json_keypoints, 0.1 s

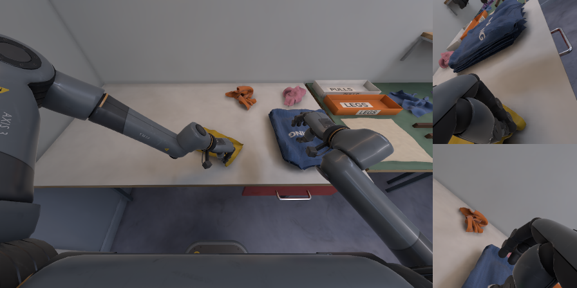R 497 -298 965, 43 2 -90, 90 5 43, 40, tips 17 18 124, 26 75 125, 6 75 124, -15 75 121. L 460 -35 828, 2 -3 -100, -45 89 -4, 0, tips 13 -47 122, 23 -44 122, 6 -54 127, -13 -48 121. Base. Head 0 52. Camera 126 0 1358, 62 0 -78, 0 -100 0
{"right": {"points": [445.4, -300.1, 1073.9, 469.4, -299.3, 952.5, 523.9, -296.5, 978.3], "thumb": [16.8, 18.2, 123.6], "index": [26.1, 74.8, 124.9], "middle": [5.6, 75.2, 124.4], "ring": [-15.1, 75.2, 121.4]}, "left": {"points": [457.6, -31.4, 948.2, 455.7, -25.9, 827.9, 464.6, -43.8, 828.6], "thumb": [13.2, -46.7, 122.1], "index": [23.2, -43.6, 122.5], "middle": [5.6, -54.4, 126.5], "ring": [-12.6, -47.7, 120.9]}, "base": [0.0, 0.0, 0.000], "head": [0.002, 0.901]}

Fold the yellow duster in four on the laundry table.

{"right": {"points": [445.6, -300.0, 1073.9, 469.7, -299.3, 952.6, 524.0, -296.6, 978.3], "thumb": [16.9, 18.0, 123.5], "index": [25.9, 74.5, 124.8], "middle": [5.6, 74.7, 124.6], "ring": [-15.4, 75.0, 121.4]}, "left": {"points": [443.0, -10.3, 948.1, 440.7, -4.5, 827.8, 447.4, -23.3, 828.5], "thumb": [22.5, -80.5, 101.8], "index": [22.0, -26.1, 112.7], "middle": [5.6, -39.0, 117.6], "ring": [-13.1, -48.3, 120.8]}, "head": [0.004, 0.900]}
